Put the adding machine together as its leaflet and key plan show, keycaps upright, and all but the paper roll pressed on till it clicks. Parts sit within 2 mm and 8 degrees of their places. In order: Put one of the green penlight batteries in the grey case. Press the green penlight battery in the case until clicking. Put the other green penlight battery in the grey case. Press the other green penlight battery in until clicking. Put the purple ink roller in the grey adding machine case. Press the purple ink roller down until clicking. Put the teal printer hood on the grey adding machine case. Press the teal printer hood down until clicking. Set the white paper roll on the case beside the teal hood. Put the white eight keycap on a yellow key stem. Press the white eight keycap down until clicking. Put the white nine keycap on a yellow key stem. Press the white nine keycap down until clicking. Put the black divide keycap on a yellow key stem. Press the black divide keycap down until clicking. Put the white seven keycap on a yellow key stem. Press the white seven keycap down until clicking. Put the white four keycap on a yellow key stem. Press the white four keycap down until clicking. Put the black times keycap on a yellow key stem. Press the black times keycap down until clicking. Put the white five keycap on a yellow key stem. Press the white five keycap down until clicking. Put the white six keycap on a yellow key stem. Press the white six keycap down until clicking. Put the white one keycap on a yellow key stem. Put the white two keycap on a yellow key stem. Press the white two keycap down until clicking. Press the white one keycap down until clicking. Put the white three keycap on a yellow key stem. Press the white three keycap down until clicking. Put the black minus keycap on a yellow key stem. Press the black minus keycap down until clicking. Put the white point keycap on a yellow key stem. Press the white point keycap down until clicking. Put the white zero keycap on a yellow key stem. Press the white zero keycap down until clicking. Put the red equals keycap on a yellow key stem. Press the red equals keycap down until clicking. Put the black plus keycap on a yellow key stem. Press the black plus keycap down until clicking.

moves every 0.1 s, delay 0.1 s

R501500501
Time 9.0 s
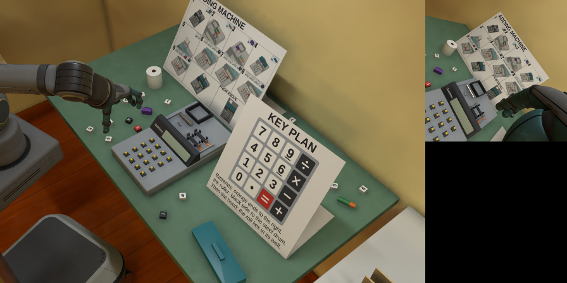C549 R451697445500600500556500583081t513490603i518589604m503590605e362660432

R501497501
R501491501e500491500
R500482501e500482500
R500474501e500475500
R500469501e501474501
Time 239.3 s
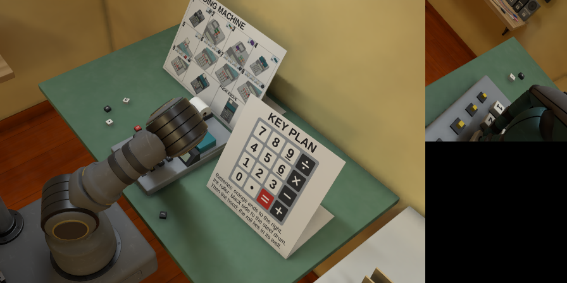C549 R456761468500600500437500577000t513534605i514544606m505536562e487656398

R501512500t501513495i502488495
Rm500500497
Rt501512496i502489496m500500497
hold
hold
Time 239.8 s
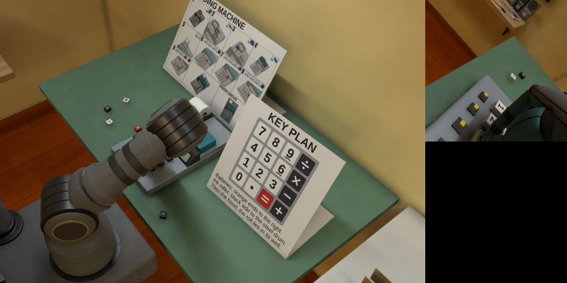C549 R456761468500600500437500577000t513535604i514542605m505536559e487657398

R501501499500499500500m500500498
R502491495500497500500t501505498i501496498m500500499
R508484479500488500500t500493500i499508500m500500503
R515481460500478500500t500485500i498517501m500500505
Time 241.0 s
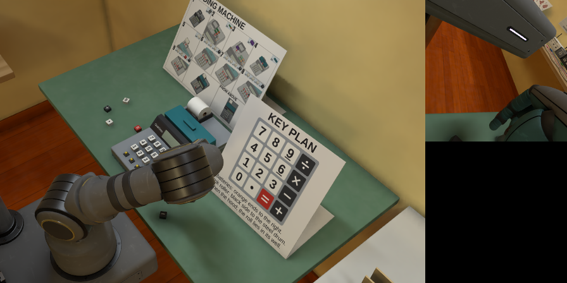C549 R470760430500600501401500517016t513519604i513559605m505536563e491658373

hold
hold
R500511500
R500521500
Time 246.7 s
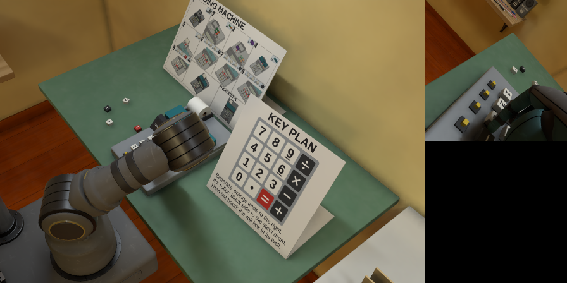C549 R461762462500600500439499580012t513521605i514555605m506538553e490658391

R500488501499500500500
R500492501t500504500i499499500m500499509
Rt500506500i499496500
R500500500
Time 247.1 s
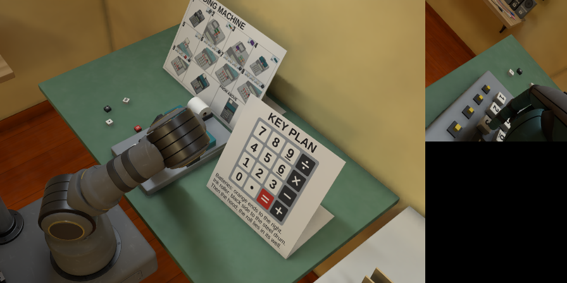C549 R461758462500600500439500579012t513523605i513558605m506536557e488655390

R500502500t500505500i500496500
Rt500505500i500495500
R501502500t500505500
R501502499t500505500i501495500
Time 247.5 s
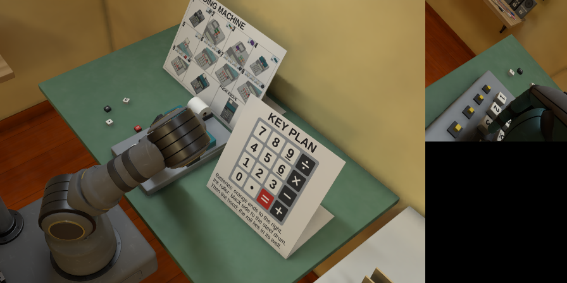C549 R461759462499600500439500579003t513529605i513553605m506536562e488655391

R501504499t500505500i501495500
R500506500t500505500i501495500
R500509500t499505500i500495500
R500512500i500495500
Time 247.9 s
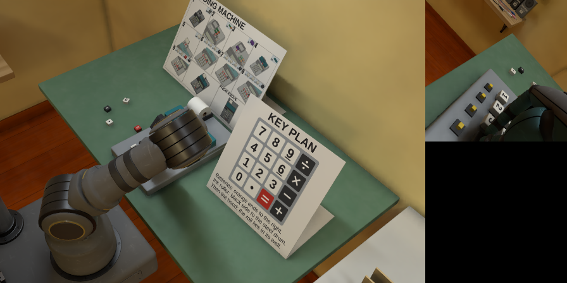C549 R461761462499600500439500579000t513534605i514548605m506537562e489656391

R501512500t500503499i501495500
Rt501506498i501496499
Rt501509497i501492497m500500499
Rt501511497i502490496m500500497
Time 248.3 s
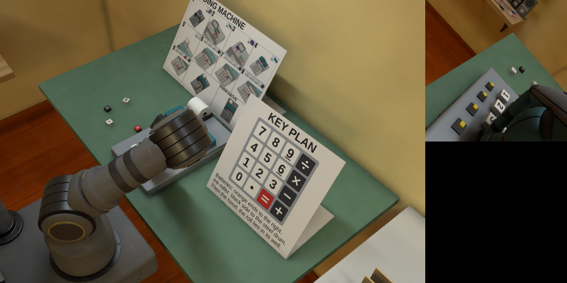C549 R461761462500600499439500580000t513536605i514546606m506537562e489656392

Rt500510498i501491497
R500510501
R499502501t500503499i500496498m499500500
R497493504t500491500i499506500m500500502
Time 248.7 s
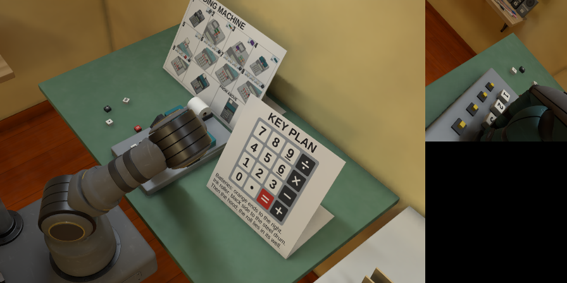C549 R461761462500600499439501579000t512537605i514546606m506537559e489656392

R490484515501499500500t500484500i499513500m500499503
R480479527t500486499i499513500m500500502
R469483541500498500500t500488499m500500502
R462491551500497500500t500494499
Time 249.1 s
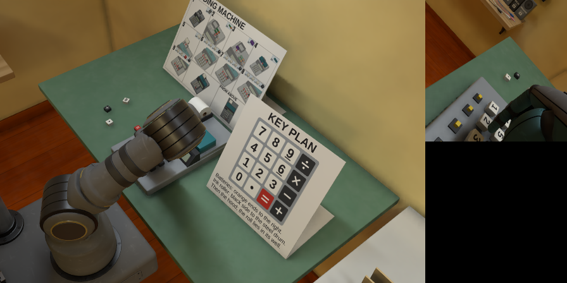C549 R456756469500600500439500579010t513524605i513556606m505536562e486654394

R457498558500497500500
R456503559501496500500
R455507559501496500500
R456510557501496500500
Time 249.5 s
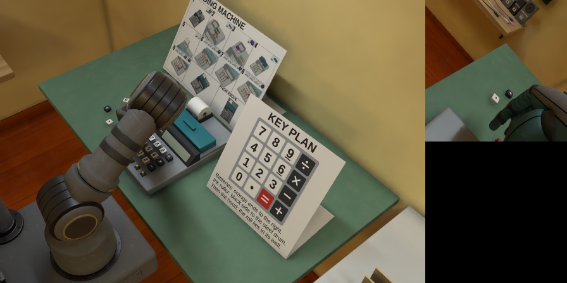C549 R441755489500600499435501576015t513520604i513559606m505537563e478655413

R458512553501496500500
R463512547
R472510535
R482507523
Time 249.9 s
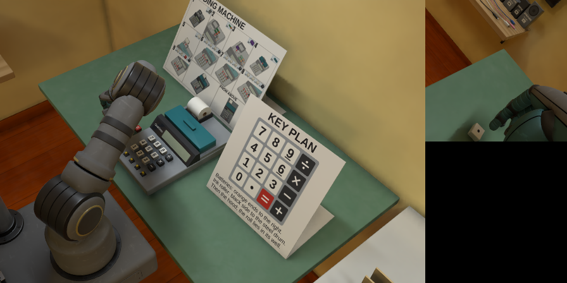C549 R426760508500600499432500573015t513520604i513559606m505537563e466664430

R492503511
R498501504
hold
hold
